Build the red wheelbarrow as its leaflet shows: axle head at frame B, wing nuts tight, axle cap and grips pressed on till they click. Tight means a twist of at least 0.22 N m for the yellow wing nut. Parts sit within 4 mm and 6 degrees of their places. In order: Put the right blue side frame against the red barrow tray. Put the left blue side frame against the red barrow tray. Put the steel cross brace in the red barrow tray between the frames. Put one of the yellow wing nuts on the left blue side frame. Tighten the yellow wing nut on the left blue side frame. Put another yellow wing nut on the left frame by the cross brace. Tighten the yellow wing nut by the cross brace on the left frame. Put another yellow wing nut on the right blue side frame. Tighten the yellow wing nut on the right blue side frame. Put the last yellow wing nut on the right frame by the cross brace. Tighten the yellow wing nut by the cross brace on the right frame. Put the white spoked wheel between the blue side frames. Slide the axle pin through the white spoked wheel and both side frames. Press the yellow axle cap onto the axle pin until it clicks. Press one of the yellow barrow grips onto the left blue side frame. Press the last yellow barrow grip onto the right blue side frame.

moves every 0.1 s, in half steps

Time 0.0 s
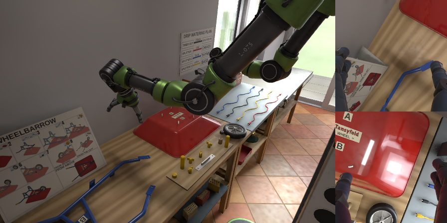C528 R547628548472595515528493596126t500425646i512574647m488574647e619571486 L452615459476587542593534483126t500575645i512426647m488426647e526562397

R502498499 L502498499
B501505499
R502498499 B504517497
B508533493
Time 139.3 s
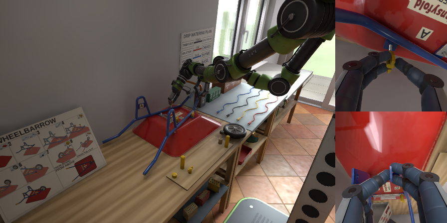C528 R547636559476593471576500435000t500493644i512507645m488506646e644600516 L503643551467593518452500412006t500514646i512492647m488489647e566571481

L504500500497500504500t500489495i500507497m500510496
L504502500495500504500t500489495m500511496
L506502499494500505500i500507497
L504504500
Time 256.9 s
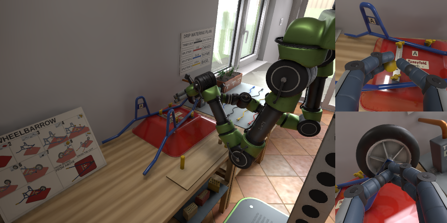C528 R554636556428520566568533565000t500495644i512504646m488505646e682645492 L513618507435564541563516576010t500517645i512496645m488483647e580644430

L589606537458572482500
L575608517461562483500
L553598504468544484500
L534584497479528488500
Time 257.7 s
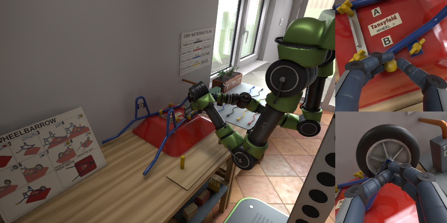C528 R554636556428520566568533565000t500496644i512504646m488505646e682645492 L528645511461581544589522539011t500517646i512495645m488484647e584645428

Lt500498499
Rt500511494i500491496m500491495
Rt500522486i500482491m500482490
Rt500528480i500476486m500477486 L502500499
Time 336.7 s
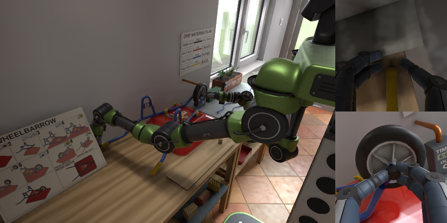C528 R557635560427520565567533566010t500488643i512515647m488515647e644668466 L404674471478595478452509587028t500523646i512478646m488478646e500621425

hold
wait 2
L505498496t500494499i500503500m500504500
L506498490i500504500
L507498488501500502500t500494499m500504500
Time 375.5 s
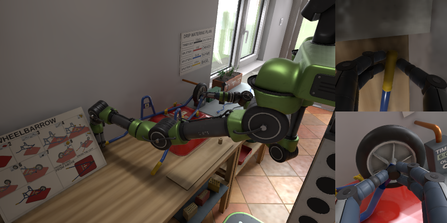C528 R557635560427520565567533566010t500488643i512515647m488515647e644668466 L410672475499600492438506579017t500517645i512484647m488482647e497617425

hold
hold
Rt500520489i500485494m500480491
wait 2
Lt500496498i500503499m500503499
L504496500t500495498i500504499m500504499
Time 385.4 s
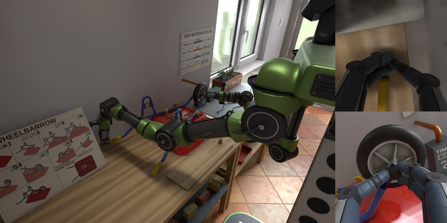C528 R557635560426519565567534566010t500490642i512517647m488516647e644668466 L413671480487597481443508582000t500506643i512496646m488497646e503622429

Rt500501500i500499500m500499500 L503492501
Rt500499500i500501500m500501500 L504482503t500500501
Rt500498500i500503500m500503500 L504470505m500501500
Rt500497499i500504499m500503499 L508456507t500499500
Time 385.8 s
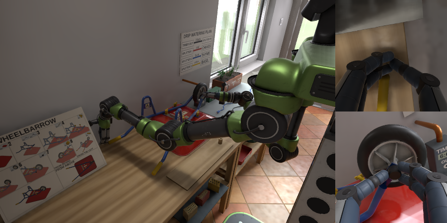C528 R557635560426520564567534566015t500487643i512519647m488519648e644668466 L414669480487597481443508582000t500506644i512496646m488496646e503622429

Rt500491500i500508499m500508499 L509446509
Rt500488502i500509500m500509499 L511450508
Ri500505500m500507499 L506466504
Rt500494502m500502500 Li500501499
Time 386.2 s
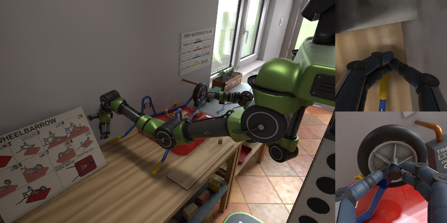C528 R557635560426519564567534566033t500476644i512527647m488527646e644668466 L415662482487597481443508582000t500505644i512496646m488497646e503621430

Rt500497501i500499500 L502492499i500502499
Lt500499500
Rm500499500 Lm500502500
Rt500499500
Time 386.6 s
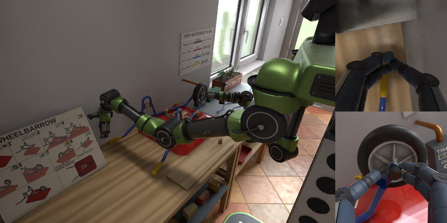C528 R557635560426519564567534566035t500474645i512526646m488527647e644668466 L415661482487597481443508582000t500505644i512496646m488497646e503620431

R508496494 L506490499t500501500i500499500m500499500
R519494484 L512476501t500510501i500491501m500491500
R533488471 L517458503t500519501i500482501m500482500
R544482461500498500500 L520444506t500520501i500480500m500479500
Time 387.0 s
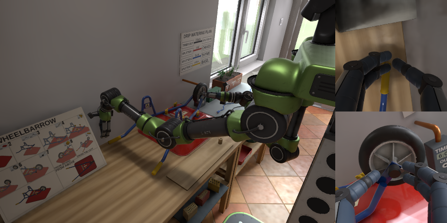C528 R559635559426520564567534566036t500473645i512526646m488527647e645668464 L416659482487597481443508582007t500514645i512489647m488490646e503621431

R552466455498488501500 L528436502i500485500
R556442455498474501500 L533428500
R554424461498466501500 L548418490
R546416467499464503500 L565408478
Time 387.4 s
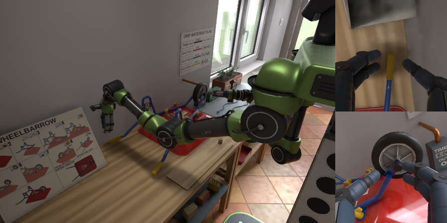C528 R566629553421520559562535571036t500473645i512526646m488527647e644668463 L419650483487597481443508582035t500527645i512475647m488475646e505621432

R536426474501470502500 L580400468501502497500
R527440478502476499500 L588396462501504497500t500499500
R519460484503484496500 L587402460
R511476490 L578416458497500499500
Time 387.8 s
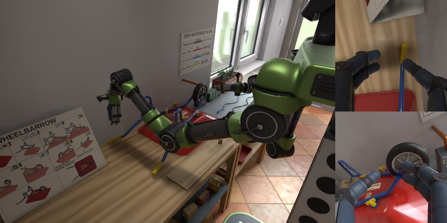C528 R571617548413519545549535580036t500473645i512526646m488527647e642668472 L433633478486597482444507583035t500527645i512475647m488474646e508626431

L566436462497498499500
L550456470497496499500
L534472477
L520484486
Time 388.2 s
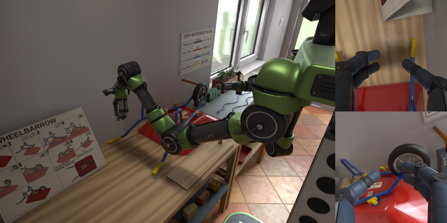C528 R572616548412520543548534581036t500473645i512526646m488527647e641668474 L441625473486597481444508582035t500526645i512475647m488474646e509628431

hold
hold
hold
hold
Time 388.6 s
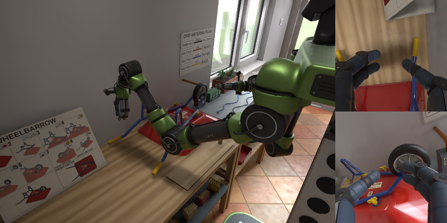C528 R572616548412520543548534581036t500473645i512526646m488527647e641668474 L442624472487597481443509582035t500526645i512475647m488474646e509628431

hold
hold
hold
hold
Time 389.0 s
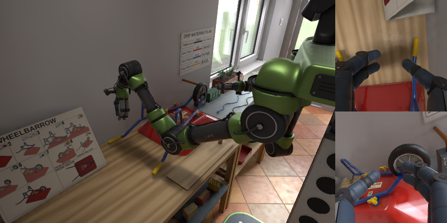C528 R572616548412520543548534581036t500473645i512526646m488527647e641668474 L442624472487597481443509582035t500526645i512475647m488474646e509628431

hold
hold
hold
hold
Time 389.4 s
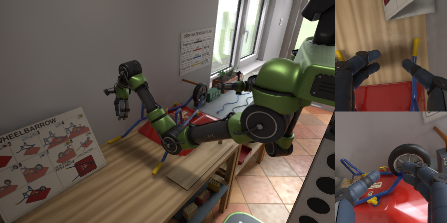C528 R572616548412520543548534581036t500473645i512526646m488527647e641668474 L442624472487597481443509582035t500526645i512475647m488474646e509628431

done
